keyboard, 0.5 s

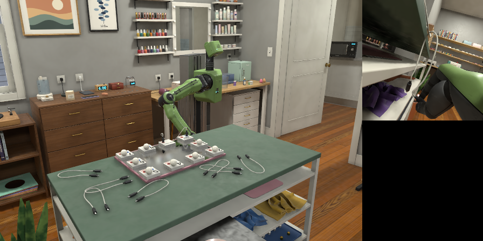R -62 734 1562, -24 78 -58, -67 -56 -48, 0, tips 15 37 124, 16 59 125, 7 45 63, -10 43 56. Base. Camera 1415, -1 29 96, 100 2 0

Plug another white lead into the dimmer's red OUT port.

> a10 r10 w43 k2 e5 j4
